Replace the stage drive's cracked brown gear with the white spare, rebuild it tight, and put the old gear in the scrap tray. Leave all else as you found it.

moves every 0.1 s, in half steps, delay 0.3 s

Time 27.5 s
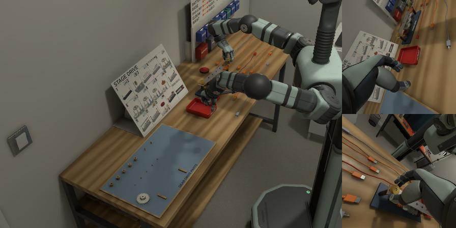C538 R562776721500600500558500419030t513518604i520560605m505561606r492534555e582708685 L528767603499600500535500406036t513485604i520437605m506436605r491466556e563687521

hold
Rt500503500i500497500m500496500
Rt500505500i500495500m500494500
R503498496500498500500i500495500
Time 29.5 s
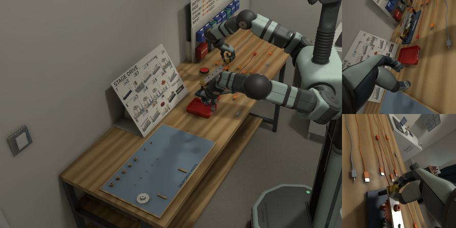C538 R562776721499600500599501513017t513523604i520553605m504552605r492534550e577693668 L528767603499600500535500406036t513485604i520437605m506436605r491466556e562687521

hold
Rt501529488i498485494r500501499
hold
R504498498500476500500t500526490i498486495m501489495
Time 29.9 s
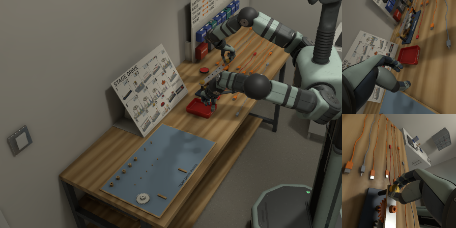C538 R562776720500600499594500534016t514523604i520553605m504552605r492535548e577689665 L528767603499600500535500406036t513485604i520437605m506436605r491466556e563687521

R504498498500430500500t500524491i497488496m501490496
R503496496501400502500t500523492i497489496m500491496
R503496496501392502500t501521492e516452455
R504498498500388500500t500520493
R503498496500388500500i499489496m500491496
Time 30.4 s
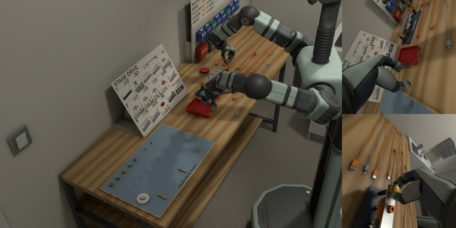C538 R562776721500600499583500555017t513523604i520553605m505552605r492536547e578685662 L528767603499600500535500406036t513485604i520437605m506436605r491466556e562687521

R503496496500388500500t499519493
R505498497500390500500
R505498497500392500500t499518494
R505496497500396500500
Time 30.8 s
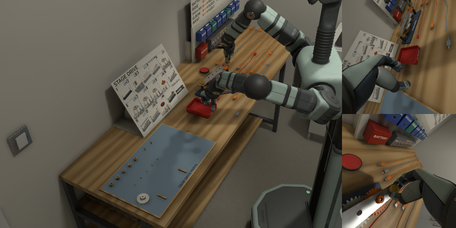C538 R561776721500600500516500599017t513523604i520554605m504552605r492536547e583675655 L528767603499600500535500406036t513485604i520437605m506436605r491466556e562687521

R504496498498396501500
R504498498498394501500
R504496498499394503500
R504496498501390502500
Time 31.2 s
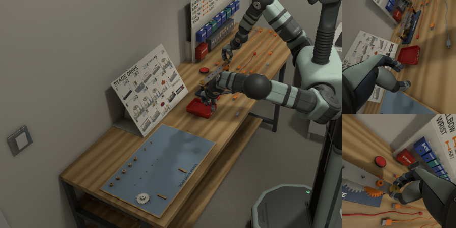C538 R561776721501600500441500581017t513524604i521554605m505553605r492536547e594669666 L528767603499600500535500406036t513485604i520437605m506436605r491466556e562687521

R504496498500388500500
R504496498500388500500
R504496498500386500500
R503496496500388500500
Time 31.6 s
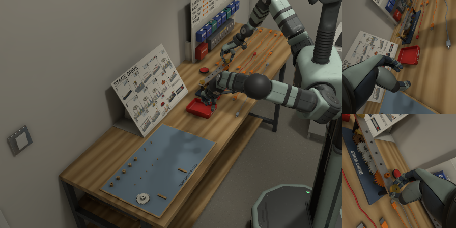C538 R561777720500600501401500514017t512523604i520554605m505553605r492536547e606673684 L528767603499600500535500406036t513485604i520437605m506436605r491466556e562687521

R503496496498390501500
R503496496498396501500
R504498498502400499500t502519494i498491497m500492497e506590539
R504496500502400499500e497572521
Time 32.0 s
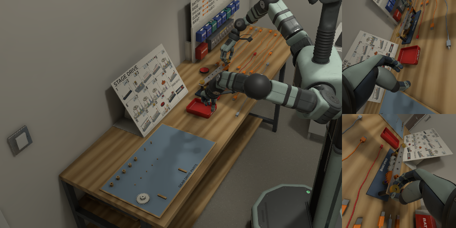C538 R562777720500600501423501436017t511523604i520553605m505553605r492536547e607687696 L528767603499600500535500406036t513485604i520437605m506436605r491466556e562687521

R504496498500394500500
R504496498500392500500
R504496498500390500500e442524472
R503498496500390500500e436496458
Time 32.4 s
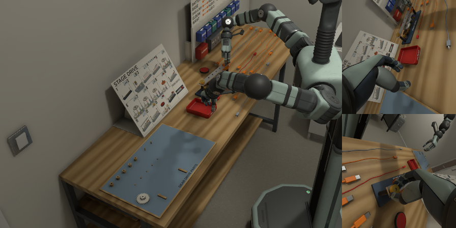C538 R562776720500600501490501400017t512523604i520553605m505553606r492536547e608705704 L528767603499600500535500406036t513485604i520437605m506436605r491466556e562687521

R503498496502392499500i498489496m500490495e433480448
R503496496501430497500
R503496496501474497500
hold
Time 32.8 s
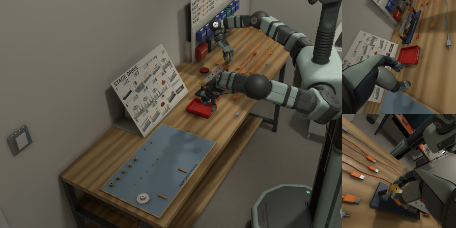C538 R562776721499600500566500424017t512524604i520554605m504553606r492536547e597710699 L528767603499600500535500406036t513485604i520437605m506436605r491466556e562687521

hold
R503496496501502502500t501514496i499491498m500493498
Rt500506499i500497499m500497499
R503496496500504500500t500499500i500501500m500501500
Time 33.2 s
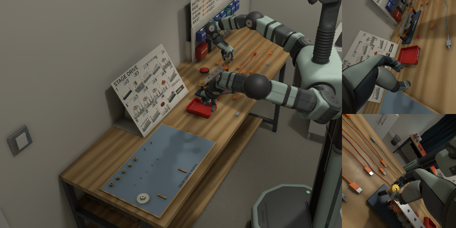C538 R562776721500600500586500449017t512523604i519554605m504553605r492536547e591708694 L528767603499600500535500406036t513485604i520437605m506436605r491466556e562687521

R503498496500510500500
R503498496500546500500
R503496496500584500500t500499500i500501500m500501500
R505496497500600500500t500498500i500502500m500502500
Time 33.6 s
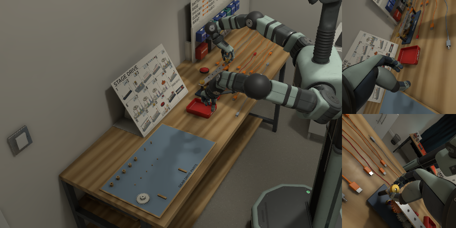C538 R562776721500600500585500448020t512522604i519555605m504554606r492536547e591708694 L528767603499600500535500406036t513485604i520437605m506436605r491466556e562687521

R505498497501604502500t501496500i500504500m500504500
R503498496501606502500t500497500m500503499
R503496496500606500500t500499500i500501500
R503496496500604500500i500501500m500502500r500499504
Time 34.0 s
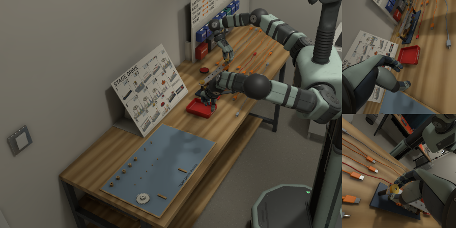C538 R562776721500600500548500413023t512521604i519556605m504556606r492536547e599706699 L528767603499600500535500406036t513485604i520437605m506436605r491466556e562687521

R503498496500606500500m501501500r500498505e562440499
R501496497500606500500t501500500r500498506
R503496496501604502500r500499505
R501498497503602501500e528444475
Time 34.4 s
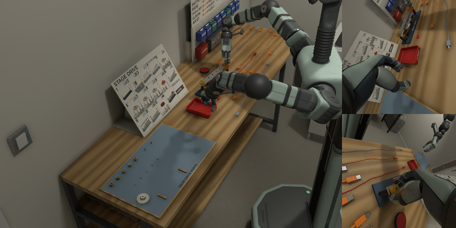C538 R562776721500600500472500404028t512518604i519559605m504559605r492536548e612696703 L528767603499600500535500406036t513485604i520437605m506436605r491466556e562687521

R502498499502604499500r500500502e488440457
R501498497500604500500e456442441
R498498496501606502500
R499498498501606502500e447458435
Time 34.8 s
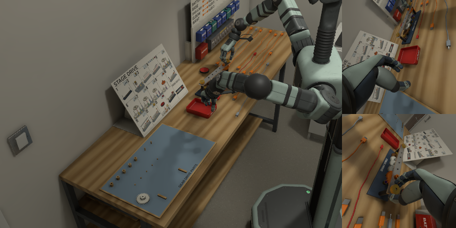C538 R562776720501600500412501453029t513518604i519560605m505560605r492534554e623683699 L528766603499600500535500406036t513485604i520437605m506436605r491466556e562687521

R502496499501604502500
R502498499500602500500
R501498497500602500500
R501498497502602499500
